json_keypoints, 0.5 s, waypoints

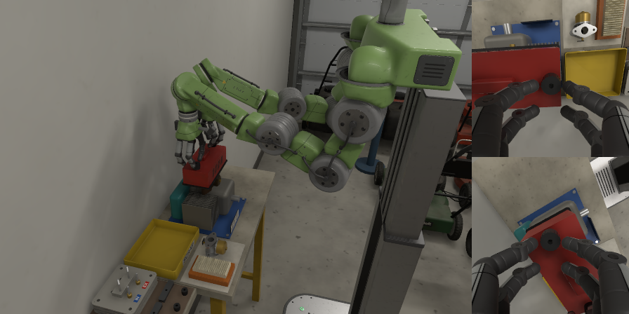R 558 -58 1144, 0 0 -100, -88 48 0, 29, tips 18 -23 147, 18 22 146, -18 22 147, -18 -22 146. L 570 85 1143, 0 0 -100, 11 99 0, 29, tips 18 22 147, 18 -22 147, -18 -22 147, -18 22 147. Base. Camera 156 1040 1771, 23 -83 -51, -96 -27 0
{"right": {"points": [558.2, -58.5, 1263.6, 579.4, -70.1, 1143.6, 536.6, -46.8, 1143.7], "thumb": [18.3, -22.6, 146.8], "index": [18.4, 22.1, 146.4], "middle": [-18.4, 22.1, 146.6], "ring": [-18.4, -21.6, 146.4]}, "left": {"points": [570.1, 85.9, 1263.0, 572.4, 109.5, 1142.9, 567.1, 61.3, 1143.1], "thumb": [18.1, 22.3, 146.6], "index": [18.4, -22.2, 146.8], "middle": [-18.4, -21.7, 146.5], "ring": [-18.4, 21.9, 146.5]}, "base": [0.0, 0.0, 0.000]}

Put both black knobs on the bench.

{"right": {"points": [567.1, -75.1, 1263.2, 564.1, -100.2, 1143.4, 569.9, -51.5, 1143.1], "thumb": [17.8, -21.9, 146.1], "index": [18.4, 22.2, 146.3], "middle": [-18.4, 21.4, 146.8], "ring": [-18.4, -21.5, 146.6]}, "left": {"points": [556.9, 70.8, 1262.8, 580.0, 77.6, 1142.7, 533.3, 64.5, 1142.8], "thumb": [18.1, 21.7, 146.5], "index": [18.4, -22.9, 146.8], "middle": [-18.4, -21.2, 146.1], "ring": [-18.4, 22.0, 146.1]}, "base": [0.1, -0.2, 0.000]}
